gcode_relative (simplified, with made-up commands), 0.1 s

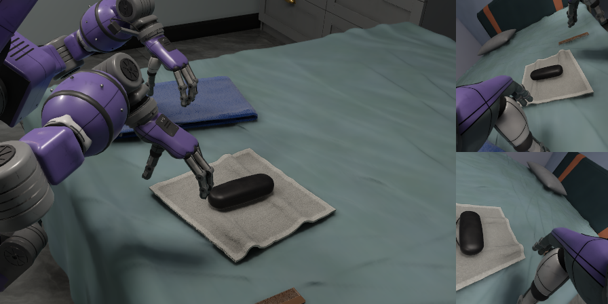R 589 78 154, 0 0 -100, 100 0 0, 96, tips 15 -12 123, 21 106 124, 4 106 125, -13 107 122. L 450 407 146, 1 -9 -100, -97 25 -3, 85, tips 15 3 124, 21 -97 125, 4 -97 125, -12 -97 122. Camera 875 -737 767, -19 82 -54, 97 26 5

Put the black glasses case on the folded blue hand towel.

T2 G91 G1 X6.6 Y-3.2 Z-3.8 A-1.3 B-0.3 C-1.1 S85.0
